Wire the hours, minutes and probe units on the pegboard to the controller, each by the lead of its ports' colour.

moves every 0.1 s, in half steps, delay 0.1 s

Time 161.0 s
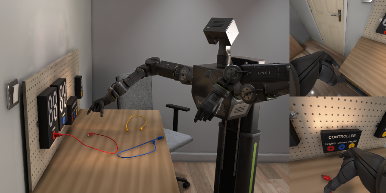C514 R435630684472581448414503551060t513489603i513588604m505537563r491533556l482533550e515571749 L554588548468584545549474583013t512479604i513443605m506464562r492466555l482468550e655543540

Re498492498
hold
hold
hold
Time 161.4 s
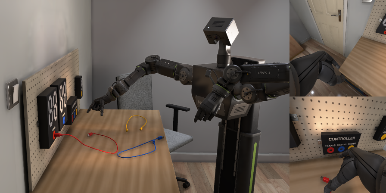C514 R435629684470581449414500551060t513489603i513588604m505537563r491533556l482533550e515569748 L554589548468584545549474583013t512479604i513443605m506464562r492466555l482468550e655543540

hold
hold
hold
R504498502
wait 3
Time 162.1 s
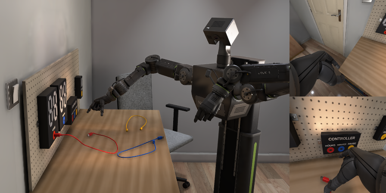C514 R435629684470581449414500551060t513489603i513588604m505537563r491533556l482533550e515568748 L554588548468584545549474583013t512479604i513443605m506464562r492466555l482468550e655543540

R504508502t500504501i500496501
R506520504t500509501i500491501
R506544506502500500500t500512501i500488501
R506562506t500513500i500492499
